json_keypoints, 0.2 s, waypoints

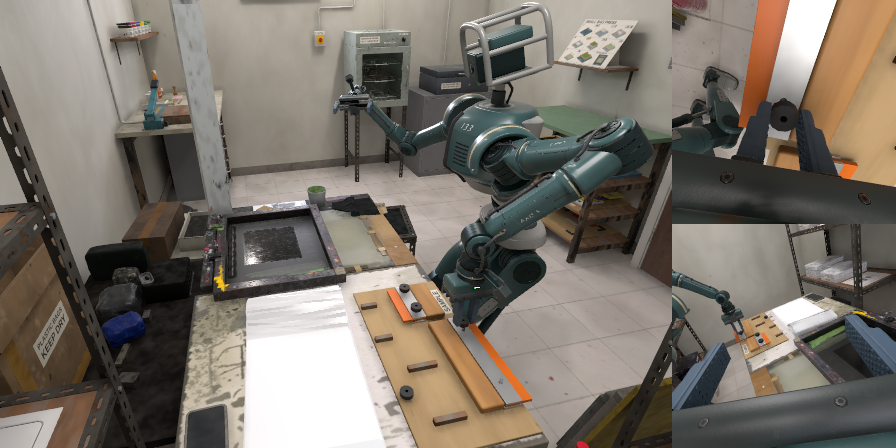R 466 -231 375, 7 100 -7, 100 -7 -5, 110. L 177 505 59, 1 0 -100, 95 32 1, 25. Base. Camera 406 1254 701, 7 -88 -47, -100 -7 -2
{"right": {"points": [457.7, -350.6, 382.6, 401.5, -226.3, 377.7, 531.0, -236.1, 371.4]}, "left": {"points": [175.9, 504.9, 178.6, 198.5, 512.3, 58.8, 155.9, 498.0, 58.3]}, "base": [0.0, 0.0, 0.000]}

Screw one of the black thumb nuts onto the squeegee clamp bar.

{"right": {"points": [458.2, -348.3, 383.2, 402.0, -224.1, 378.1, 531.5, -233.8, 371.7]}, "left": {"points": [174.4, 507.9, 169.6, 184.5, 507.0, 49.6, 164.8, 510.2, 49.6]}, "base": [0.2, 0.2, 0.000]}
